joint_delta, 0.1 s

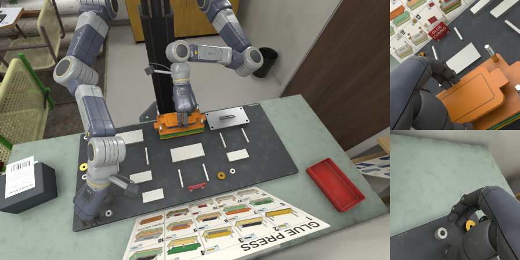R joints 16 75 -66 33 28 -74 70, 727 -292 53, 0 0 -100, 64 -77 0, 31, tips 15 24 124, 23 70 125, 6 70 126, -10 41 66, -21 39 60. L joints 17 63 -81 107 27 -98 75, 458 0 85, 1 0 -100, -100 3 -1, 57, tips 15 -10 125, 24 -82 125, 6 -82 125, -10 -42 56, -22 -42 51. Torso joints 543. Base. Camera 870 -79 654, -51 18 -84, 25 97 5

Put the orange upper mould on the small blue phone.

Rt500500500i500500500m500500500r500500500l501500500 L505499500503500500498485t501486499i500506500m499508498r500501501l500500500 B500500500
